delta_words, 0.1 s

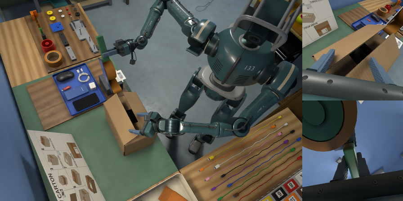R -141 907 758, -88 0 -47, 39 -55 -74, 22. L 34 1019 441, -73 61 31, 38 0 92, 85. Base. Camera 1268, 9 87 49, 99 -11 0

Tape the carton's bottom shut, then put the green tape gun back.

R right 2 down 41 near 1 tipaway 0 close 21 L right 2 down 30 tipaway 0 close 6 B500500500
